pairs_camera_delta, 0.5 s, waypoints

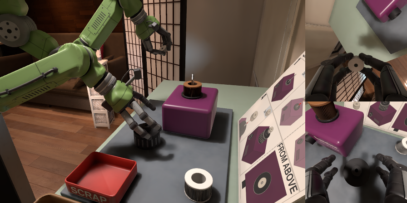R -8 55 591, 70 61 37, 11 41 -90, 99, tips 18 -58 147, 18 58 147, -18 58 147, -18 -57 147. L 44 -210 829, 58 60 56, -69 72 -6, 11, tips 19 13 145, 18 -14 145, -18 -13 145, -18 13 145. Base. Camera 382, -4 -91 -42

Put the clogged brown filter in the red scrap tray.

R: position x=+57 y=-86 z=+6 rotation rx=-0.1 ry=-1.5 rz=-0.7 grip=+1 thumb thumb_x=+0 thumb_y=+0 thumb_z=+0 index index_x=+0 index_y=+0 index_z=+0 middle middle_x=+0 middle_y=-1 middle_z=+1 ring ring_x=+0 ring_y=+0 ring_z=+0 | L: grip=-11 thumb thumb_x=-2 thumb_y=-12 thumb_z=-5 index index_x=+4 index_y=+20 index_z=-9 middle middle_x=+4 middle_y=+19 middle_z=-9 ring ring_x=+4 ring_y=-21 ring_z=-10 | base forward=+0 left=+0 turn_left=+0.0
